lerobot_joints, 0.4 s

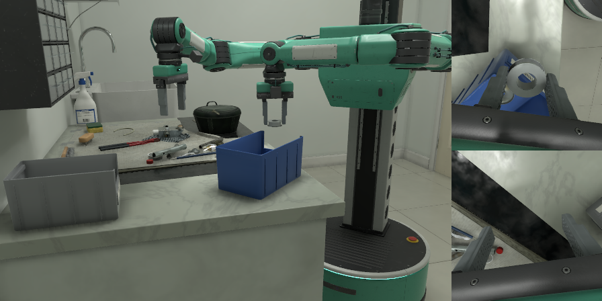R joints 91 31 -73 49 79 -103 -82, 778 -356 943, 0 0 -100, 99 15 0, 86. L joints 94 -5 -92 83 -85 89 -62, 506 -171 874, -1 1 -100, -51 86 1, 46. Torso joints 504. Camera 1622 358 1128, -81 -52 -27, -53 84 -2
{"right_j1.pos": 90.6, "right_j2.pos": 31.2, "right_j3.pos": -72.9, "right_j4.pos": 49.4, "right_j5.pos": 78.9, "right_j6.pos": -103.1, "right_j7.pos": -81.8, "right_grip.pos": 78, "left_j1.pos": 94.3, "left_j2.pos": -4.7, "left_j3.pos": -91.7, "left_j4.pos": 83.0, "left_j5.pos": -85.5, "left_j6.pos": 89.0, "left_j7.pos": -61.9, "left_grip.pos": 42, "t1.pos": 503.6}

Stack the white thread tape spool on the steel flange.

{"right_j1.pos": 90.6, "right_j2.pos": 31.2, "right_j3.pos": -72.9, "right_j4.pos": 49.4, "right_j5.pos": 78.9, "right_j6.pos": -103.1, "right_j7.pos": -81.8, "right_grip.pos": 78, "left_j1.pos": 95.4, "left_j2.pos": -4.6, "left_j3.pos": -91.4, "left_j4.pos": 76.7, "left_j5.pos": -84.6, "left_j6.pos": 89.9, "left_j7.pos": -50.9, "left_grip.pos": 38, "t1.pos": 503.6}
